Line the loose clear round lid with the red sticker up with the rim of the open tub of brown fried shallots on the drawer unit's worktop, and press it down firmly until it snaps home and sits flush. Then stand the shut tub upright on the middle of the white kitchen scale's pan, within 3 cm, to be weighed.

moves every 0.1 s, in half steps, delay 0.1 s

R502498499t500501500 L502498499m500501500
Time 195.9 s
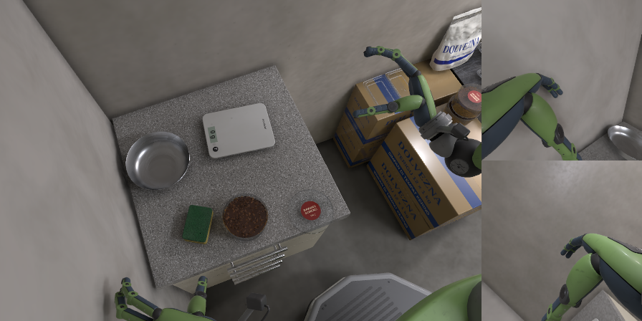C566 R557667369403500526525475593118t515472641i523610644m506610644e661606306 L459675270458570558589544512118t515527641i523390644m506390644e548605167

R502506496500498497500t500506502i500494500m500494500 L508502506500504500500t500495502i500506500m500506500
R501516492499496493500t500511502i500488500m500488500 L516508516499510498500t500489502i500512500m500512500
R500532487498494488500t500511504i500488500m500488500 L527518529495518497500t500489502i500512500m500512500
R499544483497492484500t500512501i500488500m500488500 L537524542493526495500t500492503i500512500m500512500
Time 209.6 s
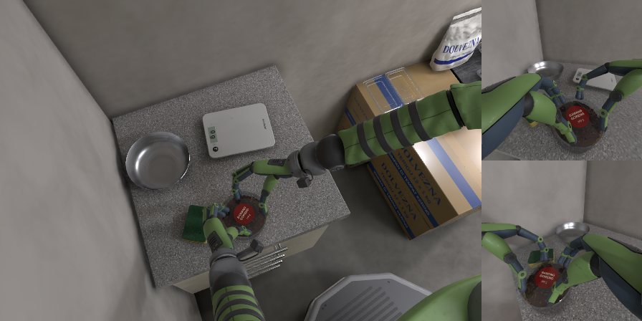C566 R497733326463580453415491552066t516500645i523581644m506581643e620639339 L487733312530585543573508432066t516500645i523419644m507419643e511612219

R515472518494504499500t499511501i500489500m500489500 L489472478504490492500t499489501i500511500m500511500
R526476538490506498500t500512501i500488500m501488500 L477476457507482486500t500488501i500512500m500513499
R535494554483508496500t501512501i500489500m500488500 L467496439509474479500t500488501i500512500m500512500
R534520560481510495500t501507501i500496499m500497499e561582579 L467522436511470475500t500493501i500504499m500503499
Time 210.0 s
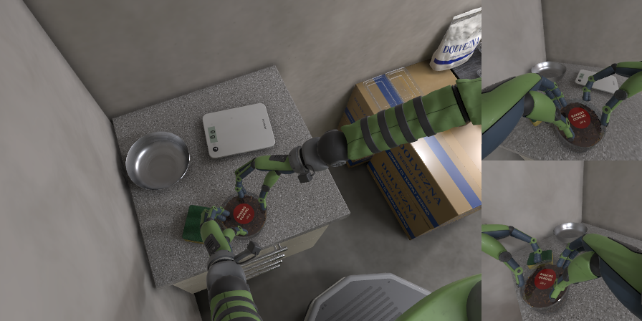C566 R499730328463579452416493554046t514511646i523570644m506571644e624640342 L485729310531584545577506436046t515489646i523429644m506429644e512611214

R525546549479510494500t501520501i499488496m500493497 L476548450509468474500t501480501i499512497m500507498
R516562531482512494500t500501500i500499500m500499500 L487564466509470477500t501500500i500501500m500501500
R507572512485516494500t500510500i499494499m500495500 L497574481505472481500t501491500i499507499m500505499
R500564497491514495500t499493499i500503502m500500501 L505564493503476487500t500507499i500497502m500500501
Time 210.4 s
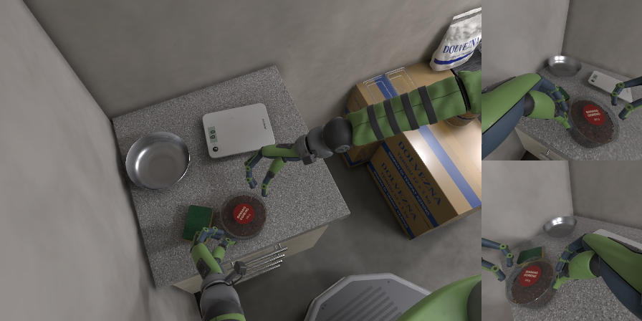C566 R503735336463575446419502559021t515526647i523560642m506564642e631652352 L481735302534576555587498450021t515474648i523440642m506437643e508613213

R493542485495510497500 L512544508
R489520481m500501501 L515522518i501496501
R488506479t500497500 L515508521
R490502479 L515502518
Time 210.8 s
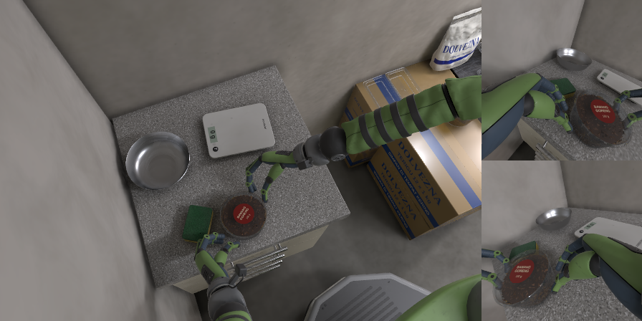C566 R502744335461573444423507564028t514520647i523563643m506563643e624650349 L482743302532574560591493459029t515481647i523437644m506437644e504617221

R493500482 L513500515
R494498487 L510498512
R497498490 L508498509t500501500
Rt501500500i501501501
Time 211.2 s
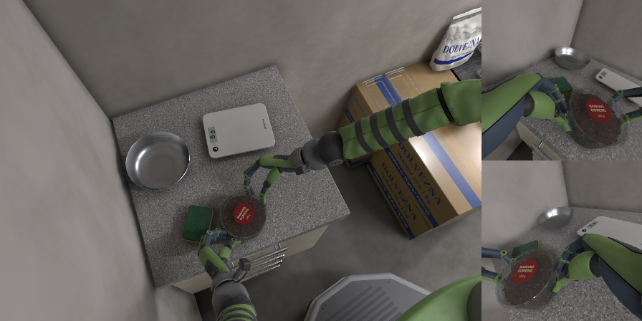C566 R501744333461574445424507564030t514518647i522563643m506563644e621647346 L483744305532574559591493460029t515481647i523437643m506437644e504617224

hold
Ri502501501
hold
R498496488t502500500 L508496506t501500500i501499501
R496486493 L506486510
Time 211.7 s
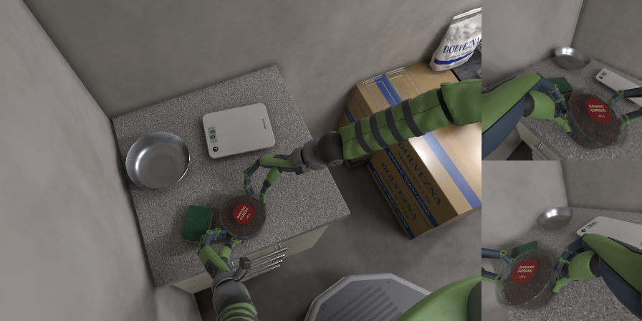C566 R501744334460574445424507565030t514519647i523563644m506563644e621647345 L483744305532574560591493460030t514482646i523437643m506437644e505617224

R497472500 L507472518
R497462518 L505462537t502500500i501499501
R498458535498500501500t502499500 L506456557503504500500
R499460558498502501500i501501501 L506460579501508502500
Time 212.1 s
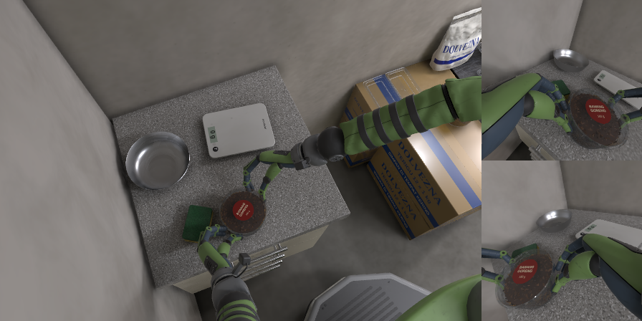C566 R501740336460574446424507565030t515519647i523563644m506563644e623647347 L483740308532574559592493460030t514482647i523437644m506437644e506616222

R502466571498504501500 L506464594500510500500e512504537
R502470577498506501500 L505470600500510500500i501498501
R501478570498506501500i502502501 L506476594502510499500
R500484544 L505484569i502498501
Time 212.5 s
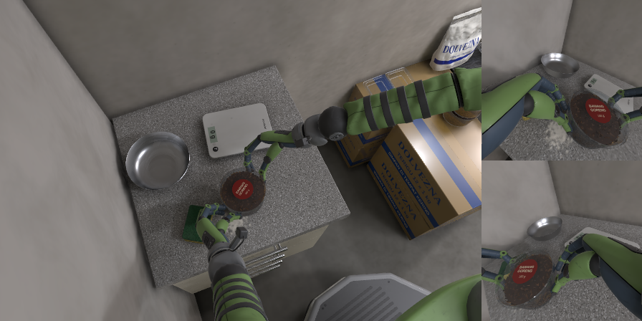C566 R501735349459574447426507567030t515518647i523563644m506563644e631654353 L483735321534574558590493457030t515481647i523437644m506437644e508616226

hold
R497496500 Lt502501500
R495496491
hold
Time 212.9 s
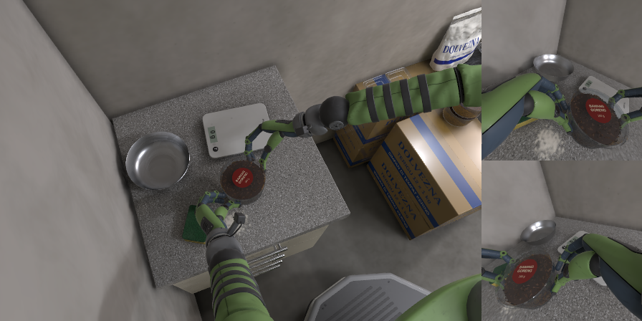C566 R502734354458574447428507569030t515518647i523563644m506563644e633657356 L483734327535574557589492455030t515481647i523437644m506437644e508617229

Rt500499500
L509496508501502502500
R496496498i501502501 L508494519501504502500
R498494520501502502500 L506492542501506502500
R500492544501504502500 L505490571503510500500
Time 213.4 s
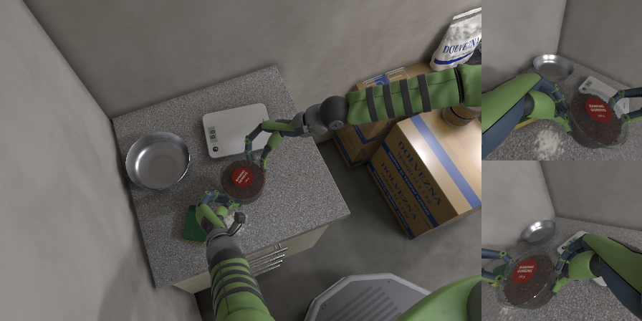C566 R502734355457574447428507569030t515518647i523563644m506563644e633658356 L482734327535574557589493455030t515481647i523437644m506437644e508617230

R501490567500508500500 L504490596503512500500
R503492581498510501500 L503490610502514499500
R502492590498510501500 L502490621500514500500
R502496592498510501500i501502500e505558522 L502492624503514500500t501501500
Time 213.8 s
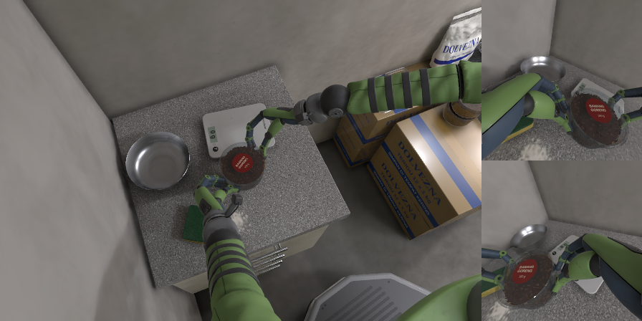C566 R502733366455574450431507572030t515518647i523563644m506563644e635661358 L482733339538574556587493451030t515481647i523437644m506437644e505621235

R501498595498510501500 L503496625503514500500
R500504597500510500500 L505500624503514500500i501498501
R500506597501508502500t501500500i501502501 L505504624503512500500
R499514589501506502500 L505510615503510500500
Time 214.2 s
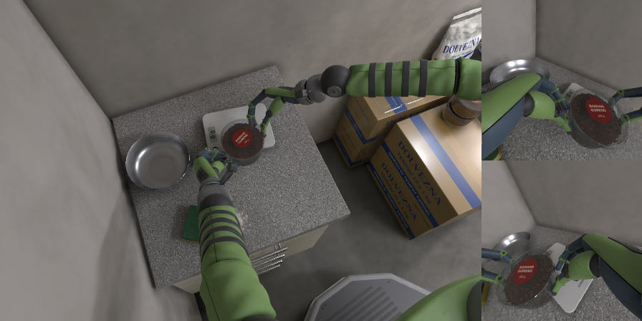C566 R503733383452574453436507577030t515518647i523563643m506563644e636669361 L481733358541574553583493445030t515482647i523437644m506437644e500629244

R497520578 L507516601
R496524558498502501500 L509522579
R495526535 L509524555
R496522517 L511520535
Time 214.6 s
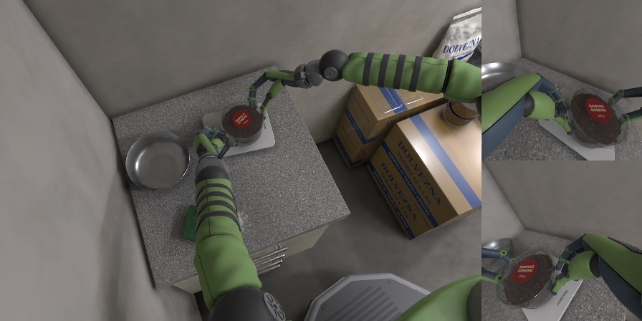C566 R503736398450574455439507579030t515519647i523564643m506563644e633678363 L480736374543574551581493442030t515482647i523437644m506437644e496640253

R494514502t501499500i501502502
hold
L511500507500504500500t501501500
Ri501501501
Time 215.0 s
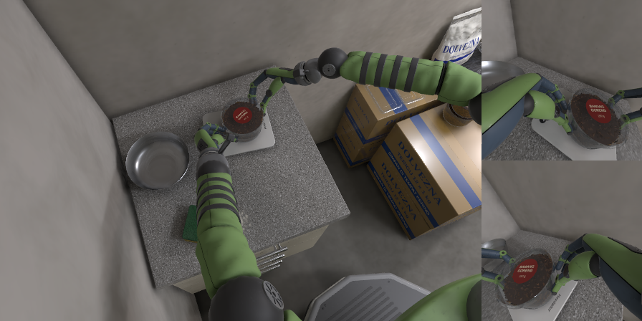C566 R504739401450574455439507579030t515519647i523564644m506563644e632682363 L480739377543574552581493442030t515482647i523437644m506437644e496643256

hold
Ri501500500 Li501499500
R495500488t502499500 L511500504
R499500493 L507500499t501500500
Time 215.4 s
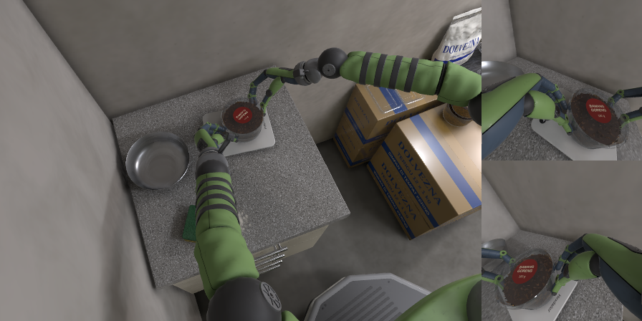C566 R504739402449574455440507579031t515518647i523564645m506563644e632682363 L480739377544574551581493441031t515482647i523436644m506437644e495644256

R506500501 L501498494
R516494510 L489494483i500499501
R529484522 L477484472
R541460531t500500499i500499500 L468460459i499501500
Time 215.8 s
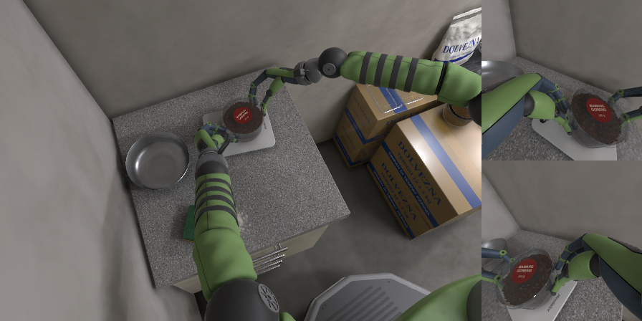C566 R504739402450574454439507579031t516518647i524564644m506563644e632683363 L480739377544574551580493441031t516482647i524435644m506437644e494644255

R547432528t499498500i499502500m500503500e531482506 L472430451t499503500i500499499m500496500
R550402513t498491500i499508500m500508500e543458501 L488402448t499508499i500493499m500491500
R553384495t499485499i499513499m500513500e551436496 L506384448t499513499i500487500m500486500
R552384475t499488499i500511500m500512500e558424491 L527384448500500500500t500512499i500488500m500489500
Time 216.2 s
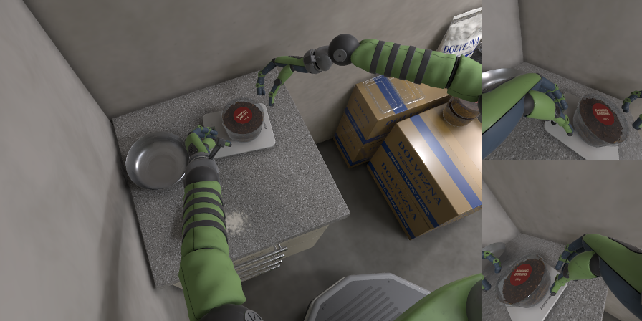C566 R511730406450573454439507579037t516515647i523567644m506567644e638679364 L475730370544574551580493441037t515485646i523433644m506433644e491640245

R553396464t500493499i500507500e561426488 L539396449t500508499
R546422459 L541420455
R539442465 L536444462
R525468474 L525468474
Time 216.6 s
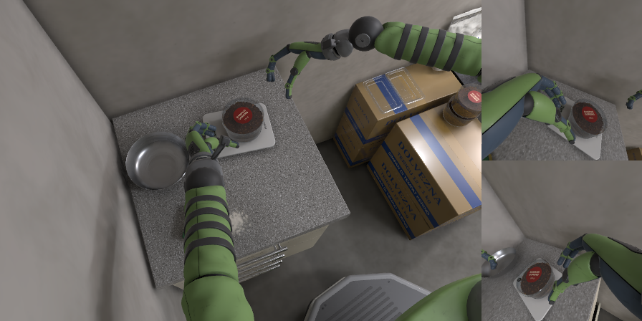C566 R519713402450574455439507579060t515504646i523578644m506579644e648667362 L480713362544574551580494441060t515496645i523421644m506422644e496628234

hold
R505494493
hold
hold
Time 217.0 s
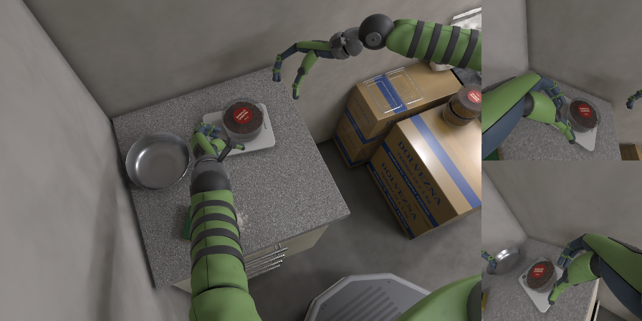C566 R522709399450573454439507579060t515503646i523579644m506579644e652663361 L483709359544574551580493441060t515496645i523421644m506422644e498624231

hold
R502498499
hold
hold
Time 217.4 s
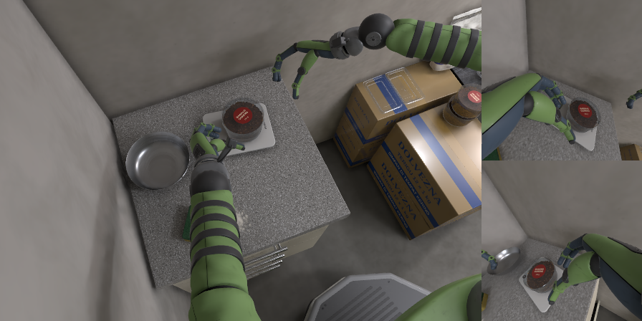C566 R522709399450573454439507579060t515503646i523579644m506579644e652663361 L483709359544574551580493441060t515496645i523421644m506422644e498624231

hold
hold
hold
hold
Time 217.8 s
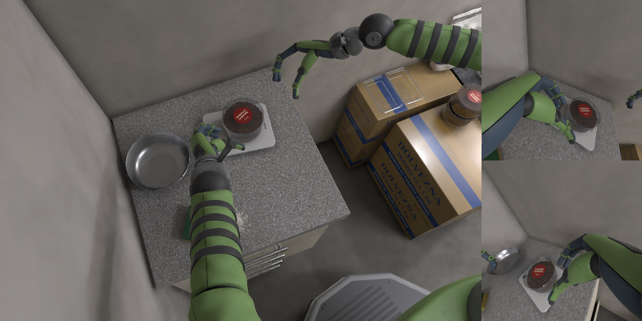C566 R522709399450573454439507579060t515503646i523579644m506579644e652663361 L483709359544574551580493441060t515496645i523421644m506422644e498624231

done
